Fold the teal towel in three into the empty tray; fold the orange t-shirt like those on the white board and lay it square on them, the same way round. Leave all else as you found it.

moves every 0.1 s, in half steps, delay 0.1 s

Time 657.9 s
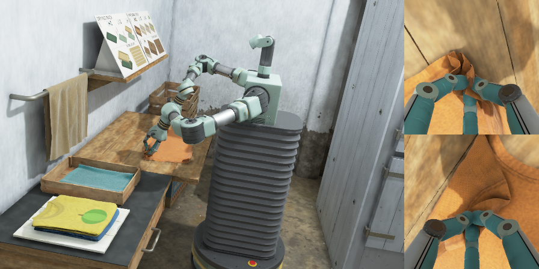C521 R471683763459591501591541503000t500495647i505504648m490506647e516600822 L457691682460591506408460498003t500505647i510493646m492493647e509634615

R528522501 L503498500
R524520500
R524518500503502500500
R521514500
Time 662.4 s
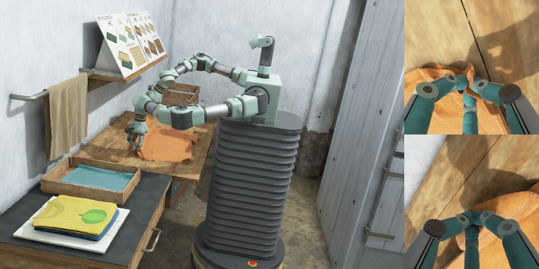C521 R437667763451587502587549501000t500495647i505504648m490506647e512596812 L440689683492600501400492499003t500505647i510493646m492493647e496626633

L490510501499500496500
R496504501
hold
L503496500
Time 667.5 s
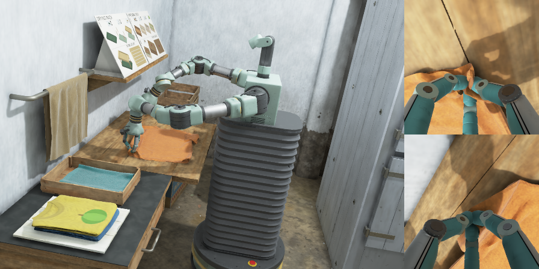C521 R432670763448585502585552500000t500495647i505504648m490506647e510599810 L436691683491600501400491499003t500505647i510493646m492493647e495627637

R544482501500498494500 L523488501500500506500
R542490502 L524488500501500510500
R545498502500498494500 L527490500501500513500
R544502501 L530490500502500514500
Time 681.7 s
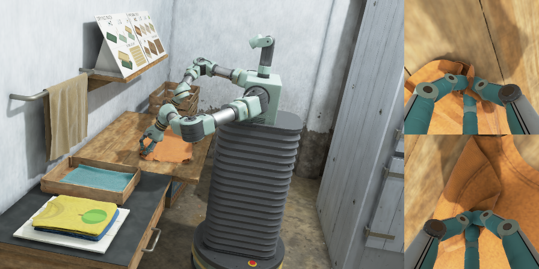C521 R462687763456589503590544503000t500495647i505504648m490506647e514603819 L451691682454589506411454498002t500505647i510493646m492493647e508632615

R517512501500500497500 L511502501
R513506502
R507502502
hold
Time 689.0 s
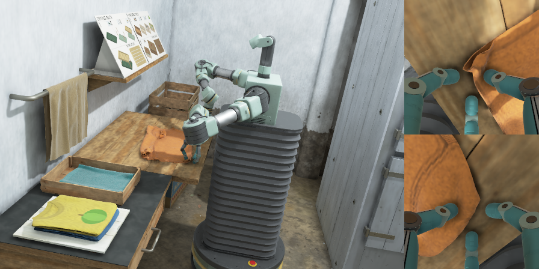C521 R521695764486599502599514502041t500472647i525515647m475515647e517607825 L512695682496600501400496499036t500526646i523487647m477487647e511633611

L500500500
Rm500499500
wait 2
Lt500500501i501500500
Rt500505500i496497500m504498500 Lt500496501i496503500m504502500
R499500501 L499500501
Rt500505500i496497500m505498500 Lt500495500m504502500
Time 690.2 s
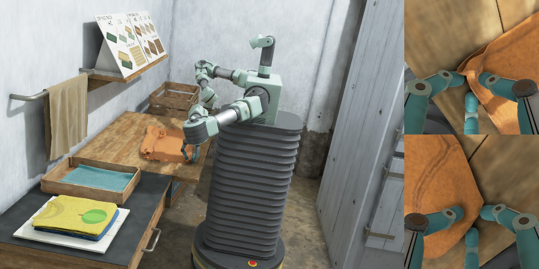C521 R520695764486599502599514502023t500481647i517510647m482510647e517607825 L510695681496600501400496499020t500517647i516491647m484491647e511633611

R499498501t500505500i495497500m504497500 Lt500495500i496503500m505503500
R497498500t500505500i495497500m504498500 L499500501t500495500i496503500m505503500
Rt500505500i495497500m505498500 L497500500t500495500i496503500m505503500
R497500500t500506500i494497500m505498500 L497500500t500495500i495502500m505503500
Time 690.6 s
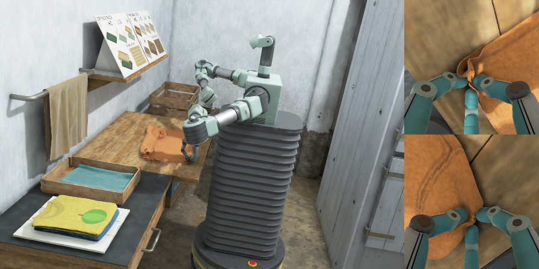C521 R519695764486599502599514502012t500486647i512507647m487508647e517607825 L509695682496600501400496499008t500510647i512494647m489494647e511633611

R497500500t500506500i494497500m505497500 L497500500t500495500i495502500m505503500
R497500500t500506500i494496499m505497500 L497502500t500495500i495503500m506503500
R497500500t500507499i493496499m505497500 L497502500t500499499i494504499m507504499
R496502501t500502498i493495498m506496499 L494504500i493505499m503503498
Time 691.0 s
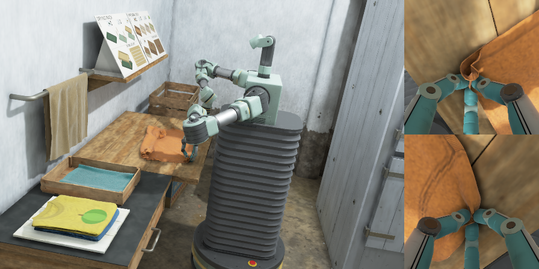C521 R519695764486599502599514502005t500490648i509506649m490506648e517607825 L509695682496600501400496499004t500508648i509494648m491494649e511633611

R494502500t500502498i497497498m507495498 Lt500492496i491506495m509506494
Rm506496498 L494504500t500481490i480512485m521513485
Rt500514493i484490489m515491490 Lt500473484i471518474m531519474
Rt500524487i472484479m526485480 Lt500471481i467520470m534522469
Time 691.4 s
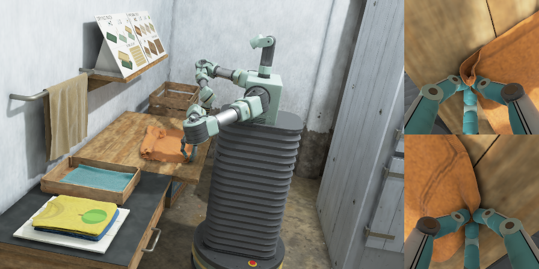C521 R518695764486599502599514502004t500489648i509505649m492505649e517607825 L508695681496600501400496499002t500507647i507494648m493493648e511633611

Rt500530481i464479468m533480469 Lt500472481
Rt500529481 L500502500i468521470
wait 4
R501498501499500499500 L500500500499500499500
R500492500499500496500
R500488500500500494500 L499496501499500496500
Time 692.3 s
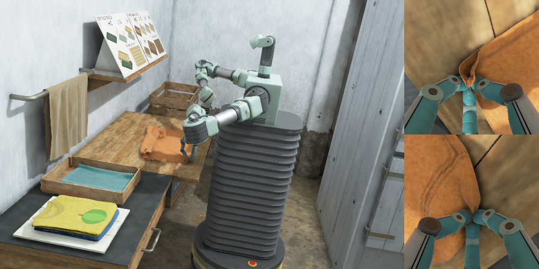C521 R518695764487599502599513502002t500491647i507505648m493505648e518606826 L508695681497600500400497499001t500507647i507494648m493493648e511633611

R499484499499500493500 L499494501499500493500
R497482500499500493500 L499492501500500492500
R496480501498500491500 L500490500499500490500
R496478501499500490500 L499488501499500490500
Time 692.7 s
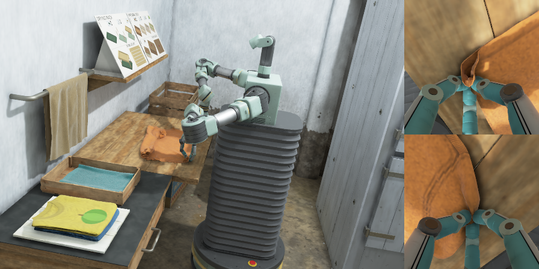C521 R517692764491600501600509502002t500491647i507505648m493505648e519604827 L508694682502600500400502499001t500507647i507494648m493493648e510632612

R493478501499500490500 L496486501499500490500
R490478501499500487500 L496488501498500489500
R490476501499500487500 L497488500498500489500
R487474501498500486500 L494488500498500486500
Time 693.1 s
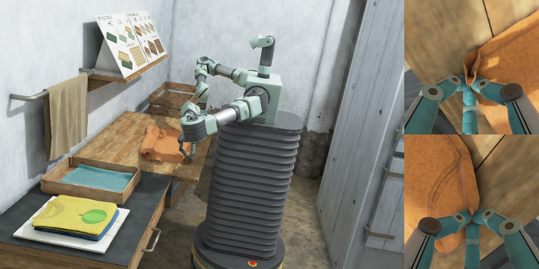C521 R516689764498600501600502502002t500491647i507505648m493505648e520601828 L507693682508600499400508499001t500507647i507494648m493493648e509631613

R484472501496500484500 L492486500496500484500
R479472500498500483500e501480499 L489484499498500483500
R475472499498500483500e498480491 L489484499498500483500
R472474499498500483500 L487486498498500483500
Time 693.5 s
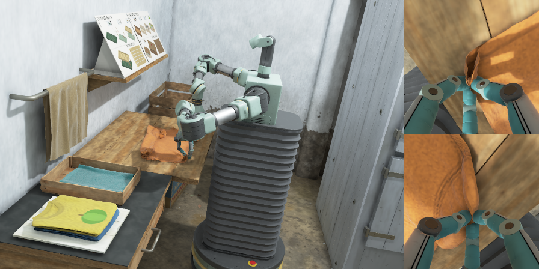C521 R512684764508600499600492502002t500491647i507505648m493505648e520597828 L505690681518598498402518499001t500507647i507494648m493493648e508629614

R472478499497500481500 L486486499497500481500
R469482499497500481500 L484488501497500481500
R467486500497500481500 L484488501497500481500
R466488501498500480500 L484490501497500481500
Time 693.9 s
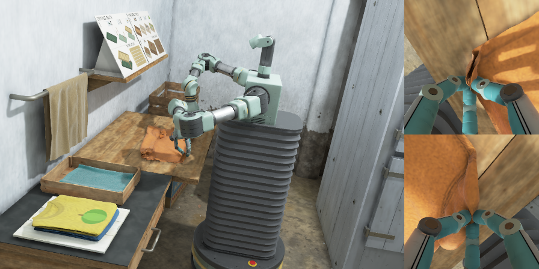C521 R508681764518598498598482502002t500491647i507505648m493505648e519596827 L503689681528596496404528498001t500507647i507494648m493493648e506628616

R466488501498500480500 L482490501497500481500
R465490500498500480500 L482492501497500481500
R466494501497500481500 L482492501498500483500
R467498500498500483500 L482494501498500483500
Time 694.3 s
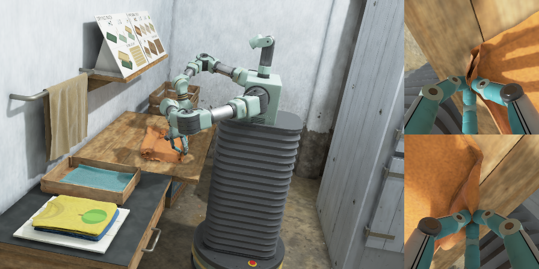C521 R501679764530595496595470502002t500491647i507505648m493505648e517597823 L500687681539592494408539498001t500507647i507494648m493493648e503626620

R470500500498500483500 L483496502499500484500
R472504499499500484500 L484500501498500486500
R472508502498500486500 L486500499498500486500
R476510500499500487500 L486502499496500487500
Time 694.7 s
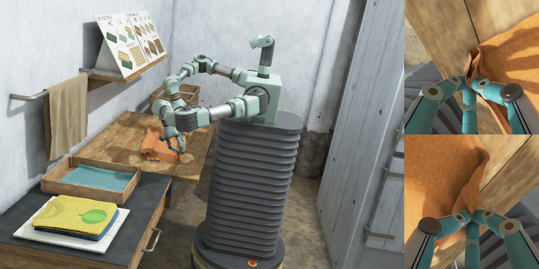C521 R495679763542591495591458503002t500491647i507505648m493505648e513600816 L496687681550587493413550497001t500507647i507494648m493493648e500625624

R477512502498500489500 L484502501498500489500
R480512499498500489500 L489502502498500489500
R482512501499500490500 L489502502499500490500
R486512499500500492500 L490502501498500491500
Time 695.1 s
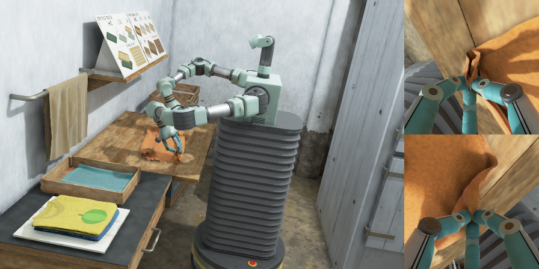C521 R491682763549587493587451504002t500491647i507505648m493505648e510603811 L493687681556582492417556496001t500507647i507494648m493493648e498625628

R489510499499500493500 L493502501499500493500
R493506501 L497500500
hold
L503498500
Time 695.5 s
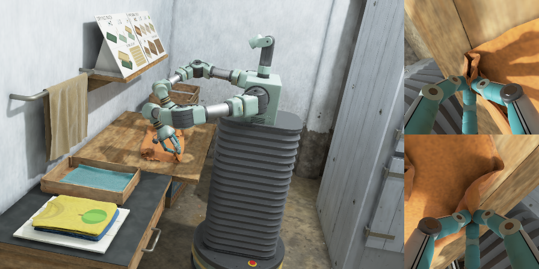C521 R488683763552585493585448504002t500491647i507505648m493505648e509605808 L492688681560580492420560496001t500507647i507494648m493493648e497625630

hold
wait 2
R499500501 L499498501499500499500
R493502501500500497500 L494500500
R487504501500500494500 L490500501500500497500
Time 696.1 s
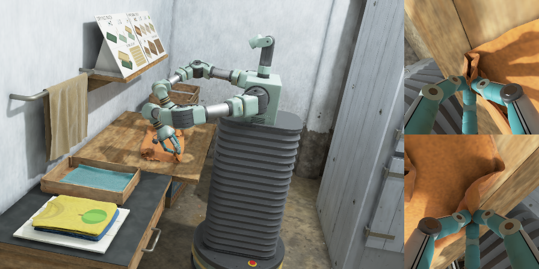C521 R488684764552585493585448504002t500491647i507505648m493505648e509605808 L492688681560580492420560496001t500507647i507494648m493493648e497625630

R483506499499502493500 L487500501500500497500
R479508500499502493500 L484500501499500496500
R479510500499500493500 L482500501499500496500
R477510502499500493500 L480502499499500496500
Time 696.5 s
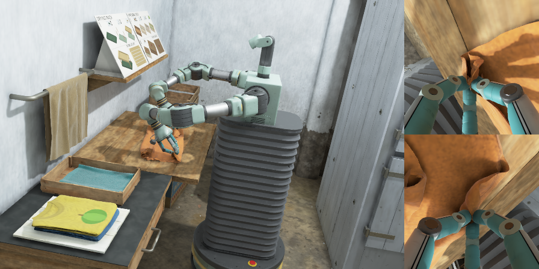C521 R484685763556582492583444503002t500491647i507505648m493505648e506609801 L489689681562578491421562496001t500507647i507494648m493493648e495624633

R479508500499500493500 L480502499499500496500
R479508500499500493500 L483502499
R482506501499500493500 L484500501500500497500
R484506501 L487500501500500497500
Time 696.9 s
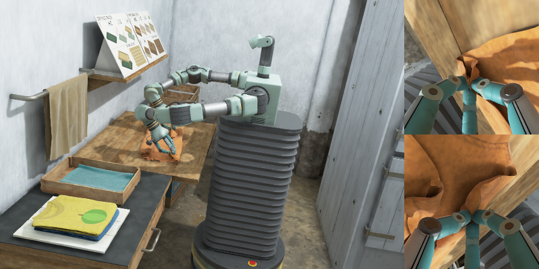C521 R480687763560579492580440504002t500491647i507505648m493505648e505613793 L485689681564576491423564495001t500507647i507494648m493493648e494624637

R489504499500500497500 L490500501
hold
R501500501 L500498500
hold
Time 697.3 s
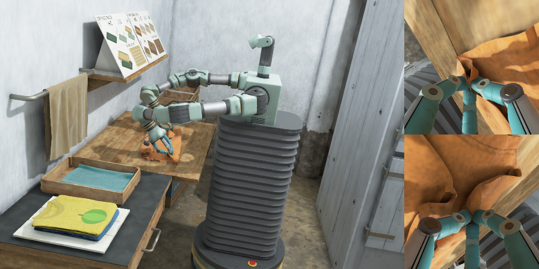C521 R477688763562578491579438504002t500491647i507505648m493505648e504616789 L483690681565576491424565495001t500507647i507494648m493493648e493624639

hold
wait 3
R508496500
R511496501
hold
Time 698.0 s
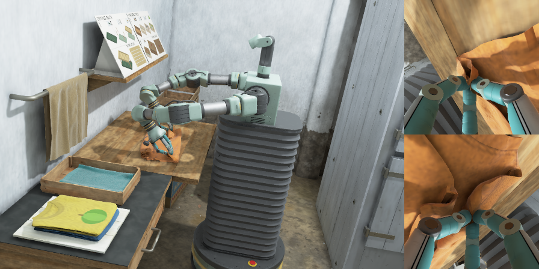C521 R477688763562578492579438504002t500491647i507505648m493505648e504616788 L483690681565576491424565495001t500507647i507494648m493493648e493624639

R507498502499500499500
hold
hold
hold
